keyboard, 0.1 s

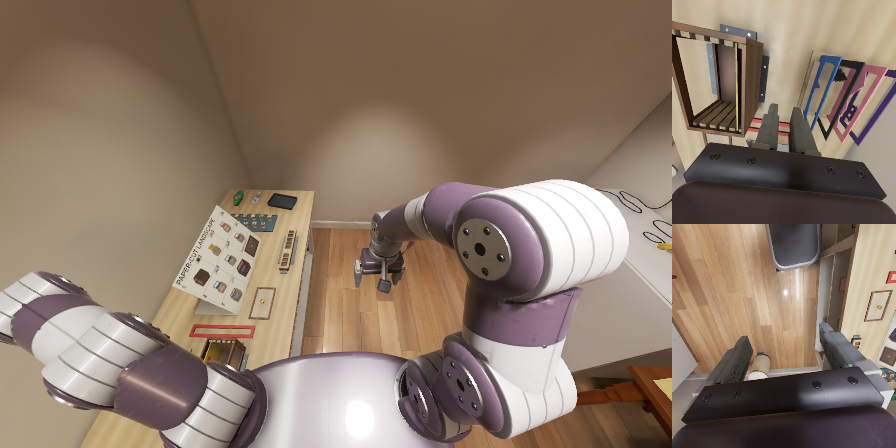R 112 564 309, 0 100 0, -100 0 -6, 94. L -524 822 167, 1 100 -1, -100 1 3, 19. Base. Camera 991, 0 73 68, 100 0 0

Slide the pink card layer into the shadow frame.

L> a23 f1
